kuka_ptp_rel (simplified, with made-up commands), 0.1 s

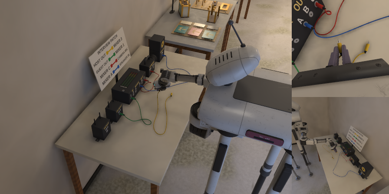R joints 100 92 -98 102 65 -64 58, 645 -466 77, 33 -38 -86, -74 -67 1, 10. Torso joints 633. Base. Camera 105 1022 1361, 30 -70 -65, -92 -40 0

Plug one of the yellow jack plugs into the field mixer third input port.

PTP_REL {A1 -0.52, A2 -0.55, A3 0.62, A4 -0.85, A5 3.04, A6 1.92, A7 -8.56}
GRIP(0.0)
